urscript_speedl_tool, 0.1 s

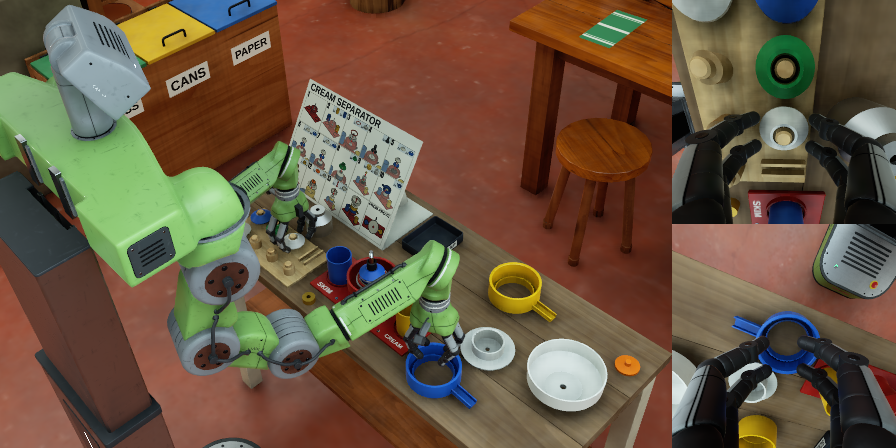R 108 1314 1028, 0 100 0, -91 0 42, 30, tips 19 -23 146, 18 23 147, -18 23 147, -18 -23 146. L -210 1404 1481, 0 100 -1, 75 1 66, 54, tips 18 35 146, 18 -35 146, -18 -34 146, -18 34 146. Base. Camera 2174, -5 68 74, 100 7 0

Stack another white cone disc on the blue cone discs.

speedl(in_tool([0.000, 0.000, 0.000, 0.00, 0.00, 0.00]), a=5) # right
rq_move(195) # right
set_thumb([0.000, 0.000, 0.000]) # right
set_index([0.000, 0.000, 0.000]) # right
set_middle([0.000, 0.000, 0.000]) # right
set_ring([0.000, 0.000, 0.000]) # right
speedl(in_tool([0.000, 0.000, 0.000, 0.00, 0.00, 0.00]), a=5) # left
rq_move(147) # left
set_thumb([0.000, 0.000, 0.000]) # left
set_index([0.000, 0.000, 0.000]) # left
set_middle([0.000, 0.000, 0.000]) # left
set_ring([0.000, 0.000, 0.000]) # left
set_base([0.000, 0.000, 0.00])
